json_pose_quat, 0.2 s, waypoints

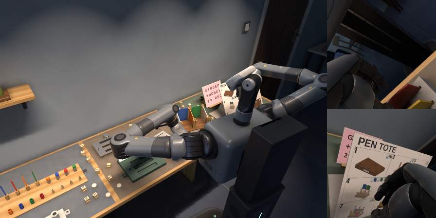R 419 -400 242, -1 0 -100, 82 -57 -1, 15, tips 17 31 124, 25 63 125, 6 62 125, -13 41 66. L 339 77 99, 7 -30 -95, 98 21 0, 25, tips 17 -26 124, 25 -68 125, 6 -67 125, -13 -40 67. Base. Camera -445 654 1012, 71 -41 -57, -48 -88 2
{"right": {"position": [0.419, -0.400, 0.242], "rotation": [0.001, -0.887, -0.461, 0.006], "gripper": 0.015, "thumb": [0.017, 0.031, 0.124], "index": [0.025, 0.063, 0.125], "middle": [0.006, 0.062, 0.125], "ring": [-0.013, 0.041, 0.066]}, "left": {"position": [0.339, 0.077, 0.099], "rotation": [0.123, 0.619, 0.769, -0.099], "gripper": 0.025, "thumb": [0.017, -0.026, 0.124], "index": [0.025, -0.068, 0.125], "middle": [0.006, -0.067, 0.125], "ring": [-0.013, -0.040, 0.067]}, "base": [0.000, 0.000, 0.000]}

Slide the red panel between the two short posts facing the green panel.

{"right": {"position": [0.418, -0.399, 0.243], "middle": [0.006, 0.063, 0.125]}, "left": {"position": [0.339, 0.077, 0.093], "gripper": 0.019, "thumb": [0.017, -0.031, 0.124], "index": [0.025, -0.063, 0.125], "middle": [0.006, -0.063, 0.125], "ring": [-0.013, -0.040, 0.066]}}
